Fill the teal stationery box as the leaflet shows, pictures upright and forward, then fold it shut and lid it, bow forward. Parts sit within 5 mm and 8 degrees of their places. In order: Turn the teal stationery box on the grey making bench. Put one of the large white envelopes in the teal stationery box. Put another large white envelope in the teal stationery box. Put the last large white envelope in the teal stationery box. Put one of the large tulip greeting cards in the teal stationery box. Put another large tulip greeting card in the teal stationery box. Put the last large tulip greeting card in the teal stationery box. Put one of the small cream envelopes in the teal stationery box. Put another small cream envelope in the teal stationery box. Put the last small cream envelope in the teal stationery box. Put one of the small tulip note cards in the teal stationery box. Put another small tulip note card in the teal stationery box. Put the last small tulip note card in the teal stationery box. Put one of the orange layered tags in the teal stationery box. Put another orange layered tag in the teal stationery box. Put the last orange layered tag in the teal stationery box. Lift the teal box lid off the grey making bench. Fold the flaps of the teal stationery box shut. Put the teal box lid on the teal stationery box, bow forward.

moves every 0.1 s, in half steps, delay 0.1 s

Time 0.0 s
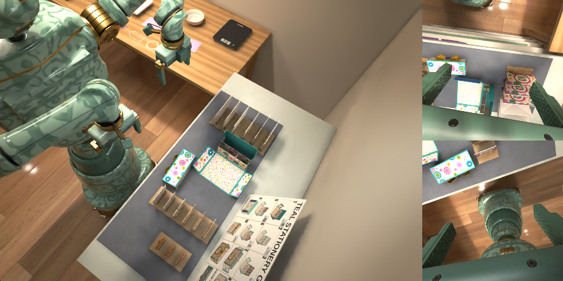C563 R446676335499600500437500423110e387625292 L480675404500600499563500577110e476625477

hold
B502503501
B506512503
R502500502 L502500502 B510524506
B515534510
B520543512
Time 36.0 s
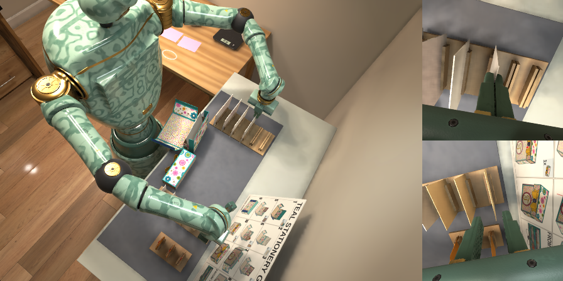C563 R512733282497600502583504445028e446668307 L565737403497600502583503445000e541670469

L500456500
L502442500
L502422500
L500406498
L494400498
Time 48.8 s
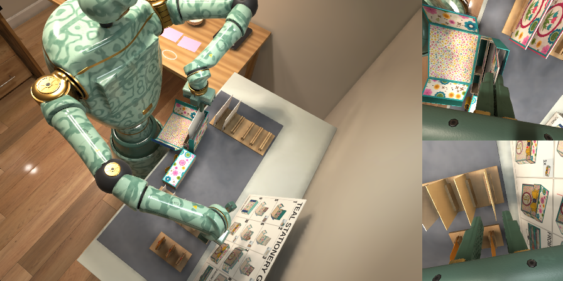C563 R512733282497600502583504445028e446668307 L504719395508600500591492460001e537645454

L494518500
L494518498
L496526500496500502500
L498536504
L498544506496500502500
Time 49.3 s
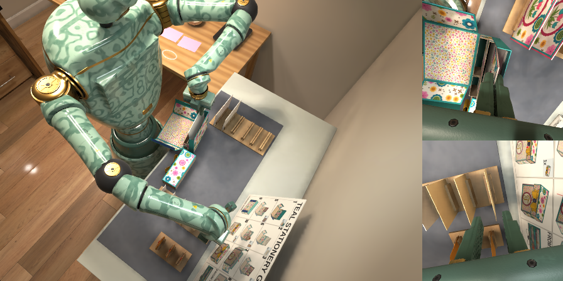C563 R512733282497600502583504445028e446668307 L504726395508600499591492460001e538650453

L498548504
L498548504
L496544502498500500500
L498532502
L498520502
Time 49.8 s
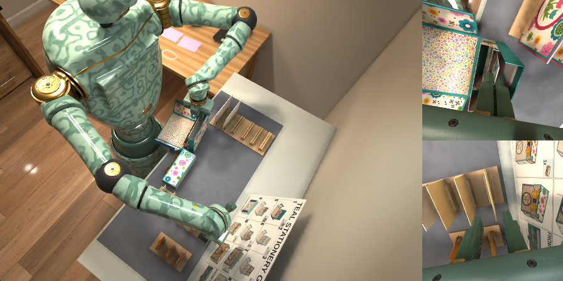C563 R512733282497600502583504445028e446668307 L503739396507600497591492460001e539659453

hold
hold
hold
L498500502500500500510
L496498502500500500507
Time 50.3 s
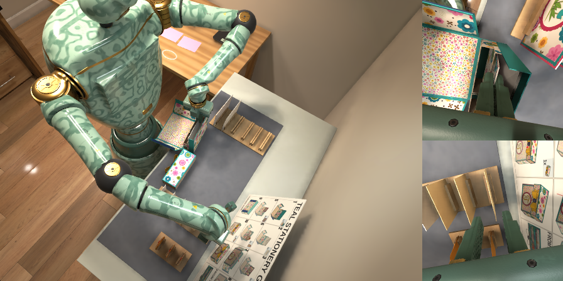C563 R512733282497600502583504445028e446668307 L503741396507600497591492460009e539660453

L496488502
L498476502
L498460502
L498446502
L508438506502504502500
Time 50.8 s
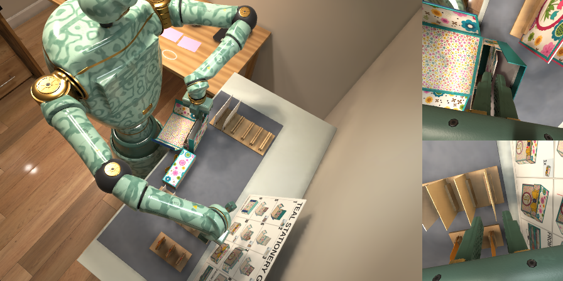C563 R512733283497600502583504445028e446668307 L503732396507600496591492460006e539654454

L521442515504508504507
L549464526506514508500
L575490533506520510505
L586500540506520510500
L588502542506516508504
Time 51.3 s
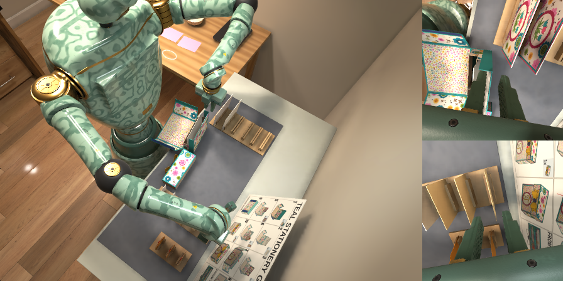C563 R512733283497600502583504445028e446668307 L518724404499600500585501448019e540652471

L588500542
L586500542502502500504
L582502539
L571502535
L551500526
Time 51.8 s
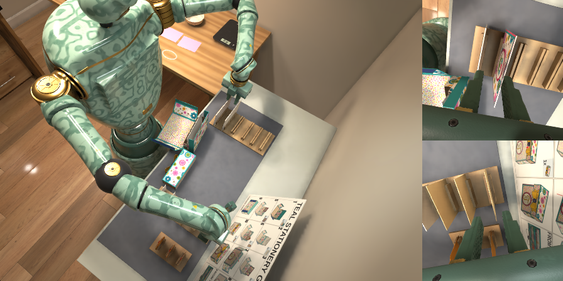C563 R512733283497600502583504445028e446668307 L541724414497600502583504444027e539656485

L531500515
L514500507
hold
hold
hold
L498506500
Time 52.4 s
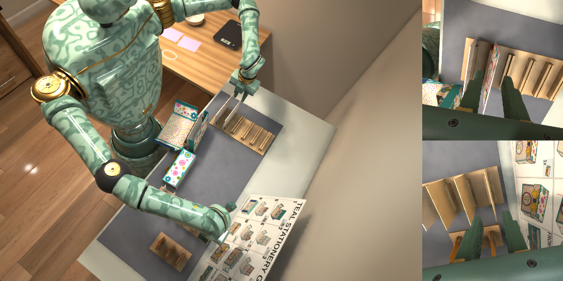C563 R512733283497600502583504445028e446668307 L545725416497600502583503444027e538657487

L498516500
L498530502
L498540502500500500495
L498544502
L498540500498500500493
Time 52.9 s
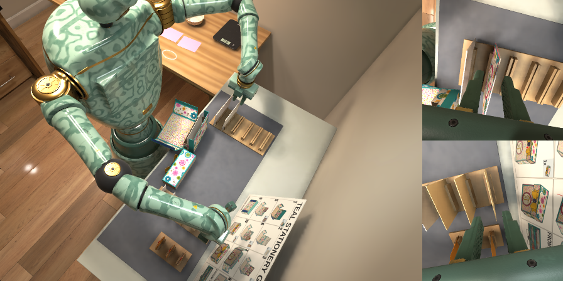C563 R512733283497600502583504445028e446668307 L545733417497600502583504444022e539661486

L498532500
L498520502
L498510502
hold
L500498500
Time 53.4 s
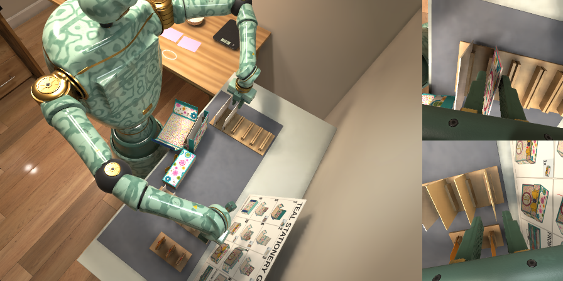C563 R512733283497600502583504445028e446668307 L545739417497600501583503444020e539664486

L500498500500500500480
hold
hold
hold
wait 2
L500486500
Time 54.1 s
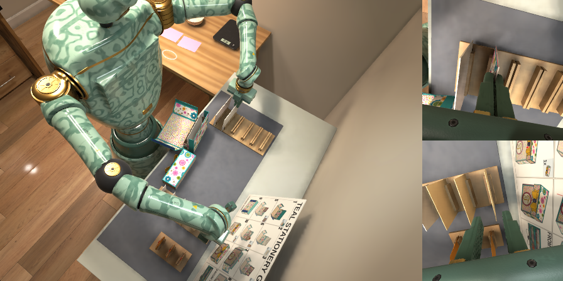C563 R512733283497600502583504445028e446668307 L545738417497600501583503444001e539664486

L500474500
L500458500
L500446500
L502428498
L502410498
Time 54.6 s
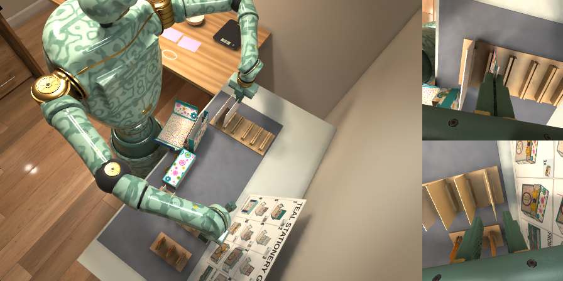C563 R512733283497600502583504445028e446668307 L545726416497600501583503444001e538658487

L500404498
L494404496
L470414489500492496500
L445428480500484490500e491442486
L425448473500480488500e491440474
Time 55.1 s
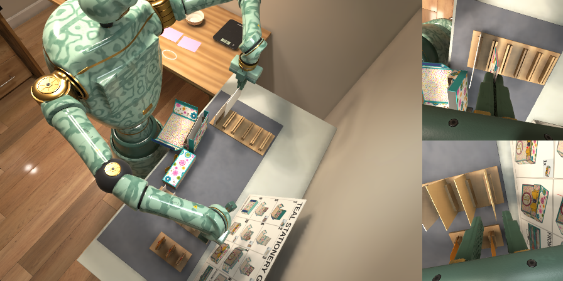C563 R512733283497600502583504445028e446668307 L537700413502600500587498451001e536644486

L413464470498480488500
L409478468498486492500
L407486468500490498500
L405492466500496500500
L405496466
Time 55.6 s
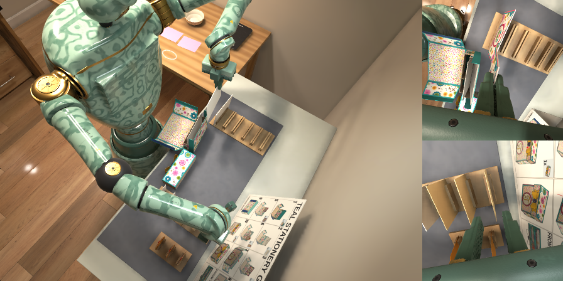C563 R512733283497600502583504445028e446668308 L514696405508600501591493460001e534631473

L411498468
L423500473
L443500480
L464500489
L482500495
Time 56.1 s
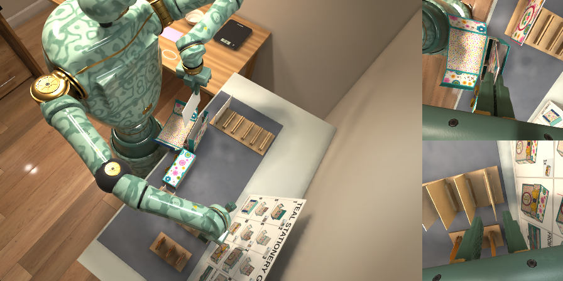C563 R512733282497600502583504445028e446668308 L497696399508600501591493460001e530625458

hold
hold
hold
L500510500
L500522500
L500542500
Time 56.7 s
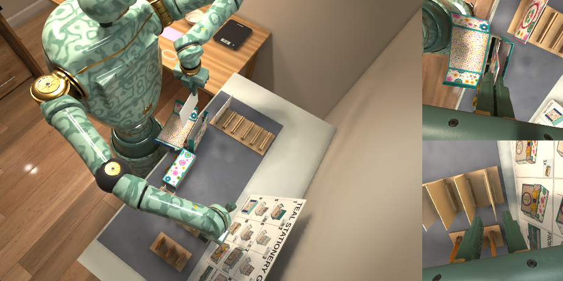C563 R512733283497600502583503445028e446668308 L496697398508600501591493460001e531626457

L500558502
L500566502
L502566502
L506554500
L512536496498500500500
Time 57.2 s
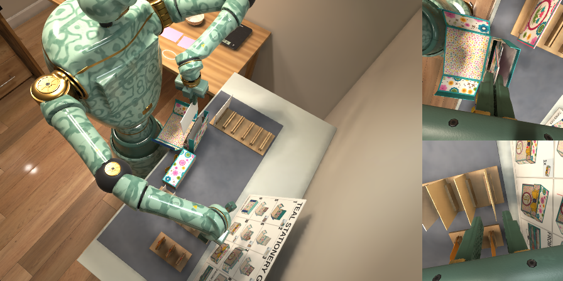C563 R512733282497600502583504445028e446668308 L497714398508600501591493460001e535637453

L522520491
L529508487
L526500489
L520502491
L508510496
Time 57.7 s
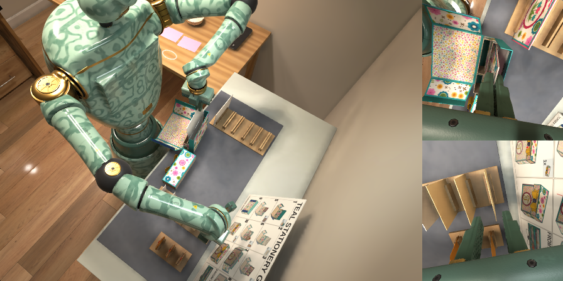C563 R512733282497600502583504445028e446668308 L503718396508600500591493460001e536641454

L500516500
L494518498
L494518498
L496526500498500502500
L498536504496500502500
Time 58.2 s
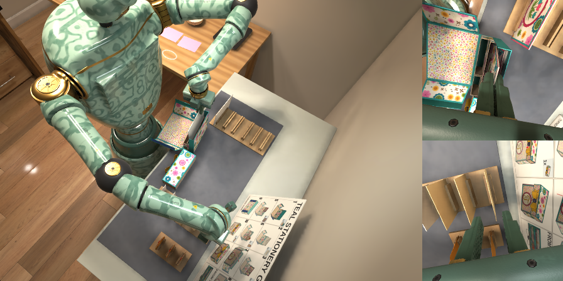C563 R512733282497600502583504445028e446668308 L503724395507600500591493460001e537645452

L498544506494500502500
L498550506
L498548504
L498542500
L498532500
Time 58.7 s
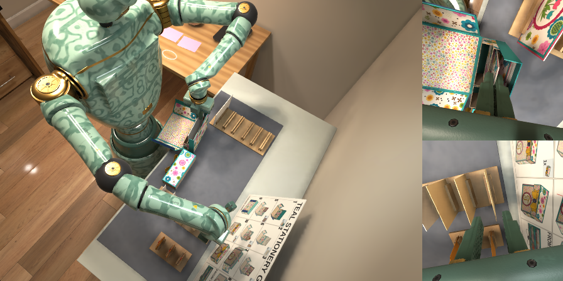C563 R512733283497600502583504445028e446668308 L503736396506600497591493460001e539655452

L498520502
L498510502
hold
hold
hold
L498498502500500500510
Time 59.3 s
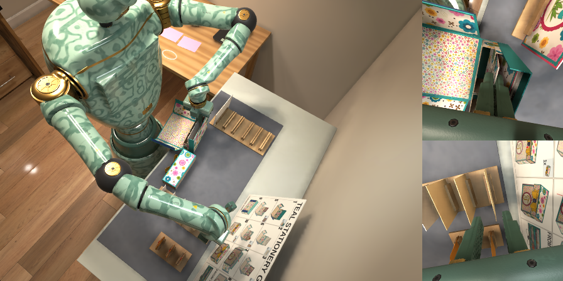C563 R512733282497600502583504445028e446668308 L503740396506600497591493460001e539657452

L496496502500500500507
L496488502
L496478502
L496464502
L498452504
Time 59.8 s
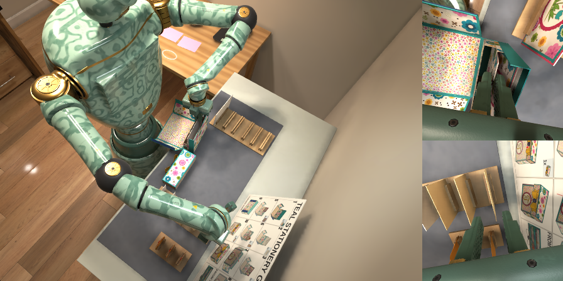C563 R512733282497600502583504445028e446668308 L502735396506600497591493460006e539653452

L504442508
L512440512502504502506
L533462527504514506500
L556486544506522510506
L570498553506522512500
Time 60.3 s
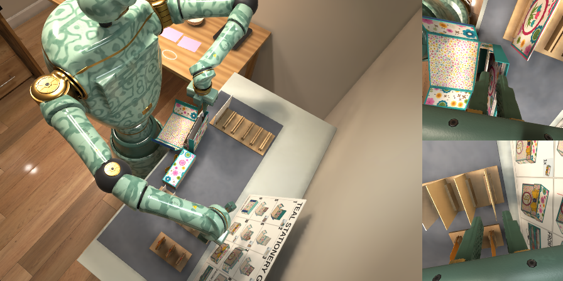C563 R512733282497600502583504445028e446668308 L509724402502600499587498451019e539648466

L572500557506518508505
L574502557504510504500
L572502557502502500503
L568502555
L558500548
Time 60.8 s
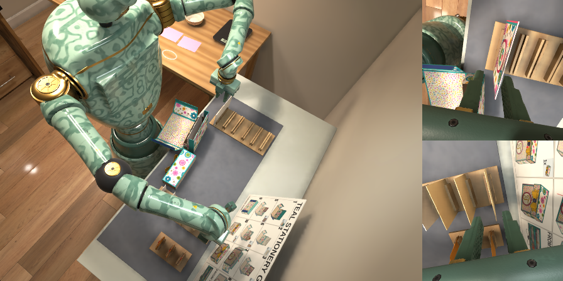C563 R512733283497600502583504445028e446668308 L529724418497600501583503444027e537653488

L541500534
L523500519
L512500508
hold
hold
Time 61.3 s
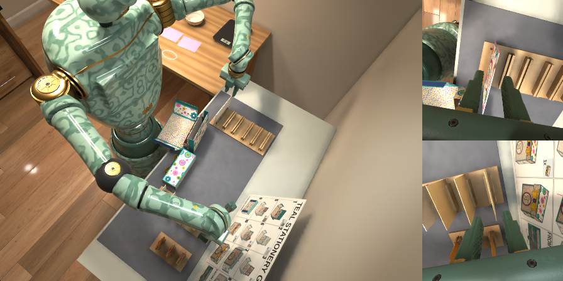C563 R512733283497600502583504445028e446668308 L536724423497600501583503445027e536654493

hold
L498512500
L498526502500500500497
L498540502
L496550502500500500497
L498546502
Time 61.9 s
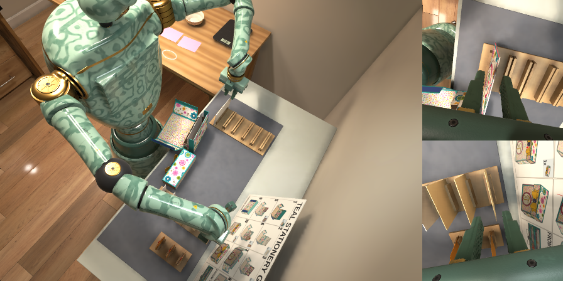C563 R512733283497600502583504445028e446668308 L535733423497600502583503444021e537658492

L498532502
L498516500
hold
hold
L498498502500500500479
hold
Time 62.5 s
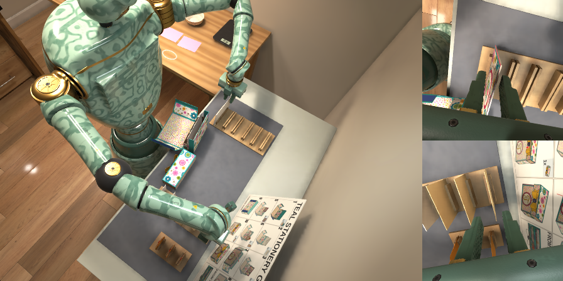C563 R512733282497600502583504445028e446668308 L535738423497600502583503444021e537661492

hold
hold
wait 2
L500488500
L500474500
L500460500
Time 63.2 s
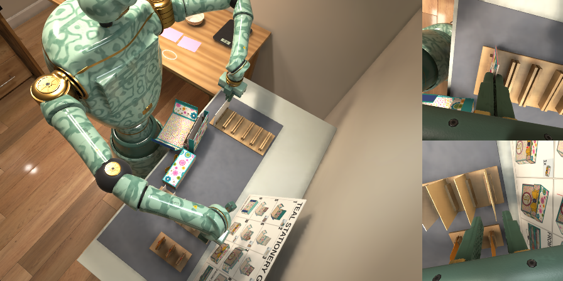C563 R512733283497600502583504445028e446668308 L535736423497600502583503444001e537659492

L500448500
L502428498
L502412498
L502404498
L500402498
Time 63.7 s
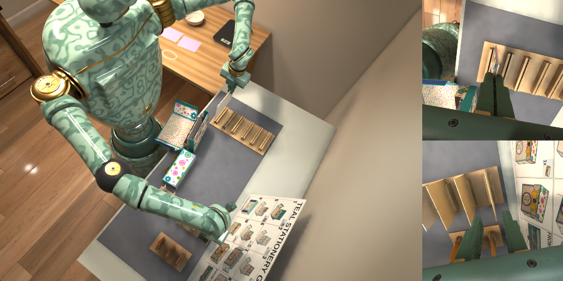C563 R512733283497600502583504445028e446668308 L536717423498600501583503445001e535650494

L494402494
L483412485
L455438470500496496500
L430468457500490494500e498450452
L418486451500488496500e496448438
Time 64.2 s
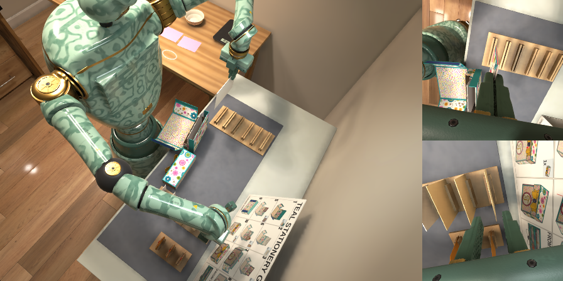C563 R512733283497600502583504445028e446668308 L529695418500600501585501447001e533637488

L416496449500488496500e499458432
L416500449500488496500e495460422
L414498448498490496500e489460418
L418498455498490496500
L430500459498490498500
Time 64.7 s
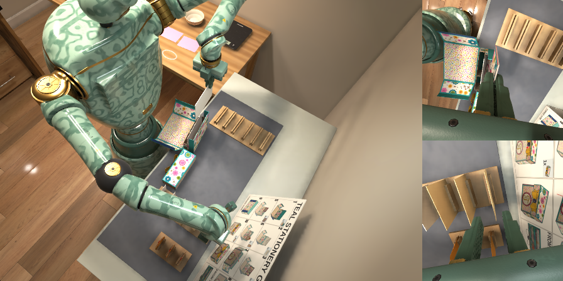C563 R512733283497600502583504445028e446668307 L506694404505600501590496456001e530625467

L449500470498494500500
L469500483498498500500
L484500493
L494500498
hold
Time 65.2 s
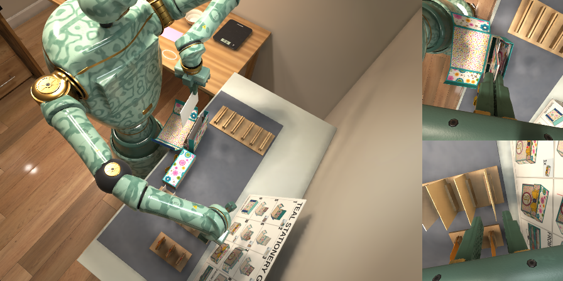C563 R512733283497600502583504445028e446668307 L496694398506600501591495460001e528622459

hold
L500508500
L500520502
L500540502
L500556502500498500500
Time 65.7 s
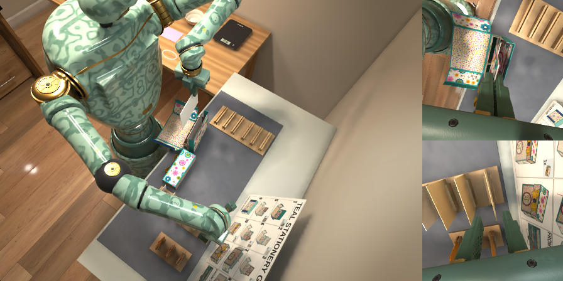C563 R512733283497600502583503445028e446668307 L496699398506600501591495460001e529624458

L502566502
L502566502
L504554500
L510538496
L520522491
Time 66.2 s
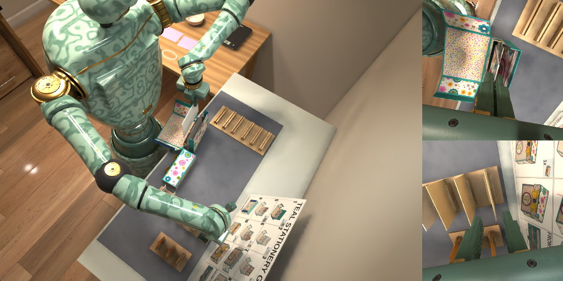C563 R512733283497600502583504445028e446668307 L498715398506600501592495460001e534634453

L526508489
L524502489
L518502493
L508510496
L500518500
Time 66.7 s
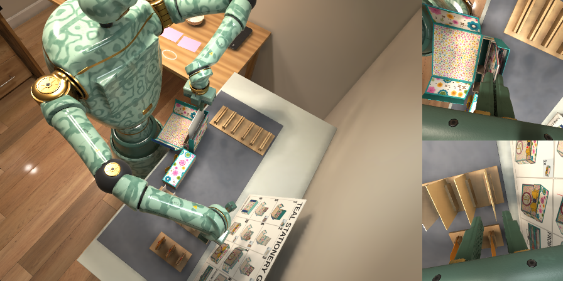C563 R512733282497600502583503445028e446668307 L504718395506600501592495460001e535637454

L496518498
L494518496498500500500
L494526500496500502500
L498534506496500502500
L500544506496500502500
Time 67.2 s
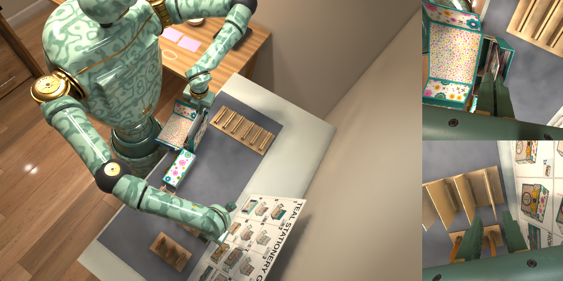C563 R512733282497600502583504445028e446668307 L503725395505600499592495460001e536642452

L498550504
L498548504
L498544502498500500500
L496532502
L496520502
